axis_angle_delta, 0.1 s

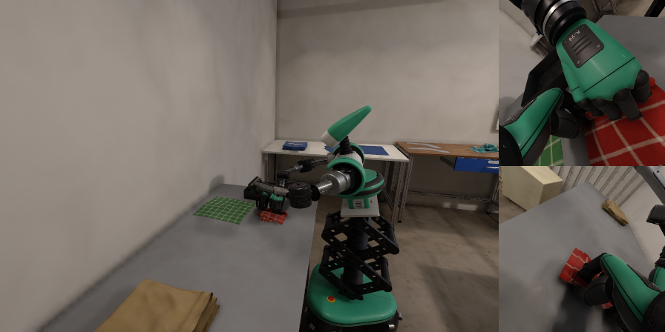R 401 195 17, -1 4 -100, 1 100 4, 1, tips 17 39 123, 25 54 125, 4 56 125, -13 54 123, -27 53 109. L 500 192 15, 0 2 -100, -4 100 2, 0, tips 14 -47 121, 23 -58 126, 4 -52 123, -13 -52 121, -28 -54 110. Base. Camera 41 1440 681, 38 -88 -29, -92 -40 -1

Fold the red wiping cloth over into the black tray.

right position: 0.0 0.0 0.1; rotation: -0.88 0.41 0.24 0.3; gripper: 0.0; thumb: 0.2 3.0 -1.5; index: -0.5 -1.6 -0.7; middle: 0.0 -0.9 -0.4; ring: 0.0 -0.3 -0.1; little: 0.0 0.0 0.0
left position: 0.0 0.1 0.1; rotation: 0.69 0.68 -0.25 0.1; thumb: 0.4 -2.1 -1.2; index: -0.3 1.8 -0.8; middle: 0.0 0.3 -0.2; ring: 0.0 0.1 0.0; little: 0.0 0.0 0.0
base: 0.0 0.0 0.0
